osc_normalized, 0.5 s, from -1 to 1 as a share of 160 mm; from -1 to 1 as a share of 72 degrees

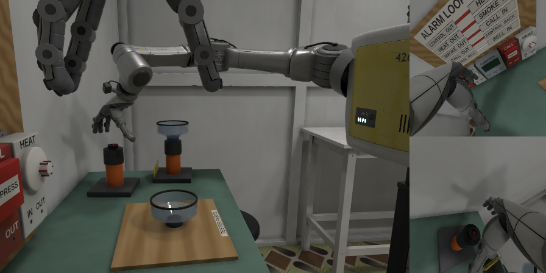R 723 -391 162, 0 0 -100, 58 -81 0, 104, tips 6 -38 116, 25 142 113, 6 141 113, -13 134 114. L 636 260 348, 0 0 -100, -100 0 0, 104, tips 9 10 133, 25 -112 135, 7 -113 135, -11 -113 131. Base. Camera 639 526 347, -21 -96 -19, -98 22 1

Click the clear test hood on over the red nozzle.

[-0.020, 0.037, 0.051, 0.000, 0.001, 0.014, -1.00, 0.007, 0.041, 0.022, -0.001, -0.059, 0.053, 0.001, -0.050, 0.053, 0.002, -0.055, 0.057, 0.000, 0.000, 0.000, 0.000, 0.000, 0.000, -1.00, 0.000, 0.000, 0.000, 0.000, 0.000, 0.000, 0.000, 0.000, 0.000, 0.000, 0.000, 0.000, 0.000, 0.000, 0.000]
